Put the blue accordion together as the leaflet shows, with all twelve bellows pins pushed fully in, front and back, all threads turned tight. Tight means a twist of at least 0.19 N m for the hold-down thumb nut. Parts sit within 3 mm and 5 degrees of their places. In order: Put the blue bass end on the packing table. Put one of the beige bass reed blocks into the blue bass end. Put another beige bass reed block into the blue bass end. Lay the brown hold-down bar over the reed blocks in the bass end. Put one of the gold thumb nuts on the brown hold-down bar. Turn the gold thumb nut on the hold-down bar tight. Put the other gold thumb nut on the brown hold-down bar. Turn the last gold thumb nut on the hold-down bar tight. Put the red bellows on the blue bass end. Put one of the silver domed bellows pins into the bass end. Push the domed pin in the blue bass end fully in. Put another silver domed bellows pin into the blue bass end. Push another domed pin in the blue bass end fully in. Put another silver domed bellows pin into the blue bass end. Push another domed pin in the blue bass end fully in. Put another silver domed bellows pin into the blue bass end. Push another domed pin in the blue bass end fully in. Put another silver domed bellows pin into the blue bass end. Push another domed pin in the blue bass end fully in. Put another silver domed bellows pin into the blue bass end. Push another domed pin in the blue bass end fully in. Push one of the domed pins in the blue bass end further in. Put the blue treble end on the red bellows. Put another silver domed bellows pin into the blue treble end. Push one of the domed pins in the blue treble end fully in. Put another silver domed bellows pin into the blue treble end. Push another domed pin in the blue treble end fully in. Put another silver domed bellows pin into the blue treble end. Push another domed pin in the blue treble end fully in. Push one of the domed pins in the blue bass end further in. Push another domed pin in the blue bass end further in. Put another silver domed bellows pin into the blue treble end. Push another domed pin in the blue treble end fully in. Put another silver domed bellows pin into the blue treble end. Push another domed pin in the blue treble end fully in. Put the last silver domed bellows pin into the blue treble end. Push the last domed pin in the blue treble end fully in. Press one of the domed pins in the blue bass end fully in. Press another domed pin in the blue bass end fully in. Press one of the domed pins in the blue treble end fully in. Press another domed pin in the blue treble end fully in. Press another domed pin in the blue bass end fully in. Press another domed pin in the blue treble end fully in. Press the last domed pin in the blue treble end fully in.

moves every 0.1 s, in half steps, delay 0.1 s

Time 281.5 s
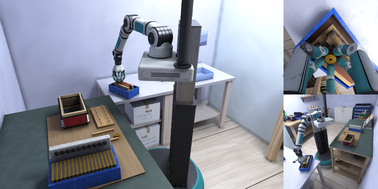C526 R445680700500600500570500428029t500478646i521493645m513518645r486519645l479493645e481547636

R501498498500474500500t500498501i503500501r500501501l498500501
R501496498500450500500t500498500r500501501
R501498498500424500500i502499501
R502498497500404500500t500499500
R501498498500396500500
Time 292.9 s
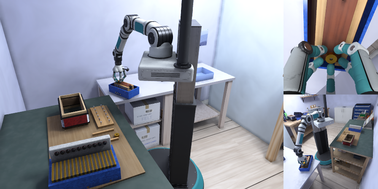C526 R445681700500600500402500481034t500475646i524492646m515521647r485520646l476492646e481547636

R501498498500394500500
R501498498500394500500
R501498498500394500500
R501496498500394500500
R502498497500394500500
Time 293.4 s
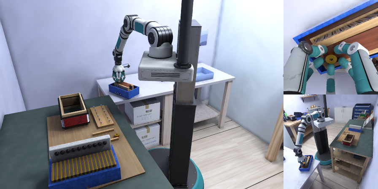C526 R445681700500600500470500405034t500475646i524492646m515521647r485520646l476492646e481548636

R502496497500404500500
R501498498500442500500
R501496498502480501500
R501498498
R501496498500500500500
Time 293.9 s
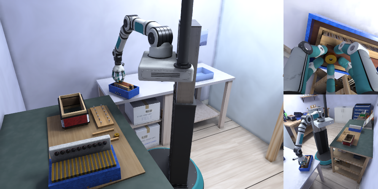C526 R445681700500600500525500403034t500475646i524492646m515521647r485520646l476492646e481547636

R501498498
hold
hold
R502500497
R502502497
hold
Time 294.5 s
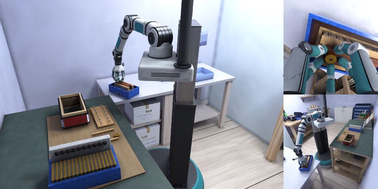C526 R445681700500600500525500403034t500475646i524492646m515521647r485520646l476492646e481548636

hold
Rt500501500i498501500m499498500r501499500l501501500
Rt500504500i496502500m497496500r503497500l504502500
Ri496502500
Rt500504500i495502500m497496500r503496500l504501500
Rt500504500i495501500m497496500r502496500l504501500
Rt500504500i496501500m497496500r502496500l504501500
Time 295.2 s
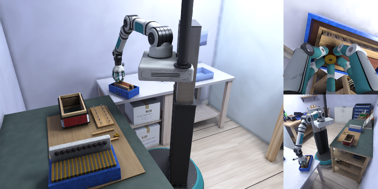C526 R445681700501600500525500403025t500479646i519494647m512517647r488517646l480494646e481548636

Rt500502500i499500500m499499500r501499500l502500500
Rt500504497i492503495m495493495r505493495l508503495
Rt500511493i482506488m489485488r511485488l518506488
Rt500517490i475508483m485479483r515479483l525508483
R501496498500504500500t500518489i473508481m483478481r516478481l527509481
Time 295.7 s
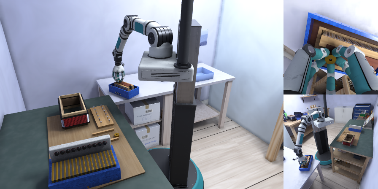C526 R445681700500600500525500403018t500483645i516495645m510513645r490514645l483494645e481548636

R501496498500522500500t500518489i472508480m483478481r516477481l527509481
R501496498502544501500t500518488m482478480l527509480
R501496498502574501500
R501496498500596500500l527510480
R501496498500606500500
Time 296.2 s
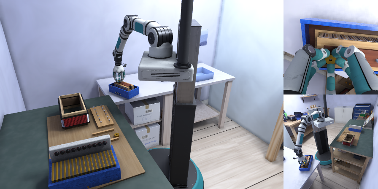C526 R445682700500600500484500401017t500483644i516495645m511513645r490513645l484494645e481548636

R501496498500608500500
R501496498502608501500
R501496498502608501500
R501496498500610500500m481479480r516477480
R501496498500610500500
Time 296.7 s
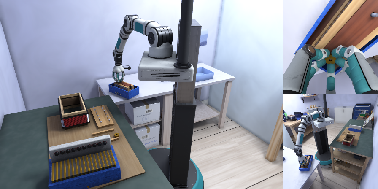C526 R445682700500600500409500459017t500483644i516495645m511512645r491514645l484494645e481548636

R501496498502608501500
R501496498502608501500
R501496498500608500500
R501496498500608500500
R501496498502608501500m480480480
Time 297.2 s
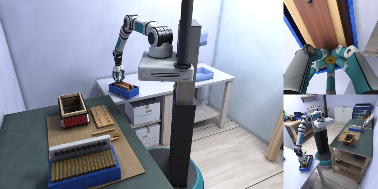C526 R445682700500600500411500546017t500483644i515495645m511513645r491514645l484494645e480548636

R501496498502610501500
R501496498500610500500
R501496498500608500500
R501496498502608501500
R501496498502610501500m477482480r513475480l527507480
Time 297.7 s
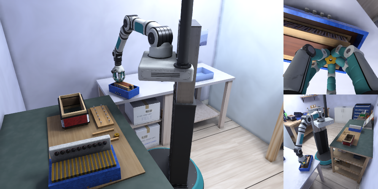C526 R445682700500600501500499600017t500483644i515493645m513511645r493515645l484496645e480548636

R503494500500610500500i475512481r511473481l528504481
R504494498500610500500i478515482m474485481r509471480l530499481
R504494498500608500500i481519483r505470481l531494481
R502494497502602501500i482521483m475486482r502469481l531491481
R502494497502578501500i483523483r501469481l531489481
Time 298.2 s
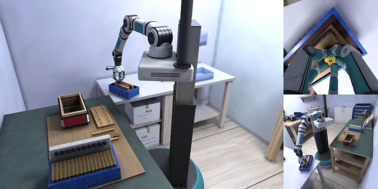C526 R445682700501600500578499562016t500484644i510488644m513510644r499517644l483503644e480548636

R502494497500552500500t501518489i483525483m474487482r500468481l532488480
R501498498500494500500t501518489i484526483r499467481l532486481
Rt501518489i484527482m473488482r498466480l532485480
Rt501518489i484528482r498466480
hold
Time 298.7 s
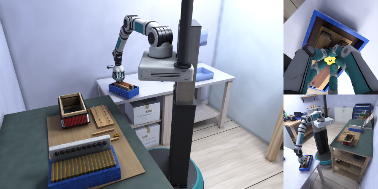C526 R445682700500600501592500539016t500483644i511489644m510511644r497516644l482500645e480548636

R501498496t501519488i483528481m477486482r498466479l533488479
Rt501516490i482520483m482486486r504472482l529492483
Rt500506497i493507495m493495496r502489495l511499495
Rt500499500i500499500m501500500r501500500l500501500
Rr499500500
Rt500499500i501500500m499501500r498500500l499500500
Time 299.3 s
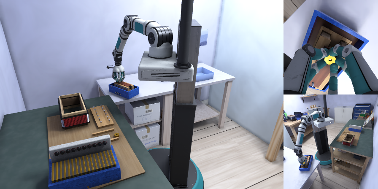C526 R445681700500600501592499539020t500481645i513489645m512513645r497518645l481499645e480548636

Rm499501499
Rt500497500i502500499m500502499r497500499l498498500
Rt500495500i504500500m501504499r496502500l496497500
Ri504500499r495502499l495496500
Rt500496500i503500500
Ri501500500m500501500r498501500l496498500
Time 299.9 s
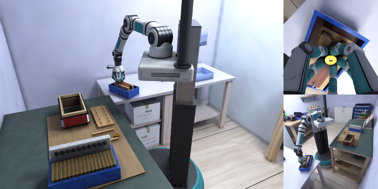C526 R445682700500600501592499539028t500477645i517488644m513517644r492520644l477496645e480548636

Rm500499500r500500501
Rt500495502i507504502m503504502r493500502l496495502
Rt500497501i504505501m501502501r495498501l500496501
Rt500502500i498505499m497497499r498494499l506499499
R501498498t500508497i490505495m493490495r505490495l512503495
R501486498t500511495i485505492m490487492r509487492l516505492
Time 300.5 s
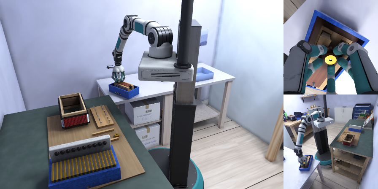C526 R445682700500600501592500539028t500475645i520493645m512517645r488517645l477493645e480548636

R501470498t500497502i507498503m504506503r496505503l496499503
R501460498i510497504m505509504r494508504l492497505
R501472496t500492505m507510505r493510505
R501488498t500497502i505498502m503504502r497504502l496498502
Rt500499500i501500500r500501500l499500500
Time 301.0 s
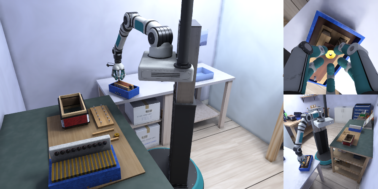C526 R445676700500600501592499539036t500474647i525492647m515521647r484521647l475492647e481543635

R501498498i502499499m500500499l497499499
Ri505498499l494498499
Ri513496504l487496504
Ri513496503l487496503
Ri513496503l487496503
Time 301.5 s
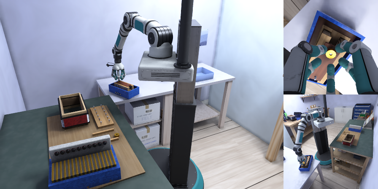C526 R445676700500600501592499539036t500474646i533489649m515522646r485521647l467489649e481543635

Ri513496502l487496502
Ri513496501l487496501
Ri513495501l486496501
Ri514495500l486496500
Ri514495500l486495500
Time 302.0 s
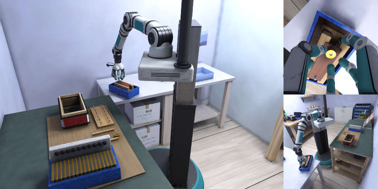C526 R445676700500600501592499539036t500474646i552483651m515522646r485521647l448483651e481543635

Ri514496499l486495499
Ri514496498l486495498
Ri514496497l486496497
Ri514496497l486496497
R493488490500498500500i513495496l487496496
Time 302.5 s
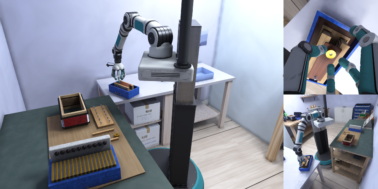C526 R445676700500600501592499539036t500474646i570477650m515522646r485521647l429477650e481543635

R479474478500494500500i513495495l487495495
R460454457500490500500i513495495l487495495
R443436435500484500500i513496494l487496494
R436424418500482500500i513496494l487496494
R438422407500480500500i513496493l488496493
